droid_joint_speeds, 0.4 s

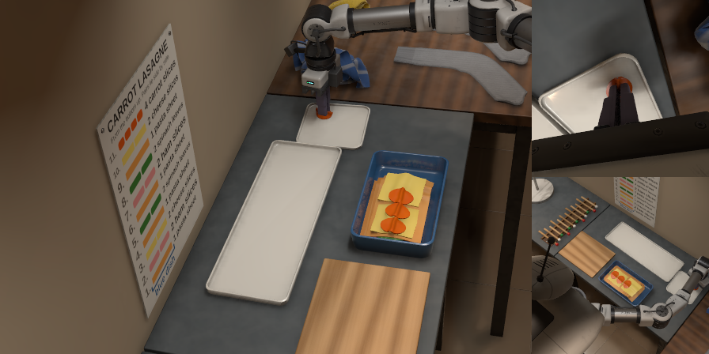R joints 55 83 -94 61 -93 84 -163, 828 -267 819, -1 1 -100, -19 -98 -1, 4. Torso joints 649. Base. Camera 404 1284 1980, 27 -72 -64, -96 -28 -9

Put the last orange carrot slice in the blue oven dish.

[0.04, 0.07, 0.04, 0.08, 0.04, 0.06, 0.11, 0.97, 0.001, 0.000, 0.000, 0.000]
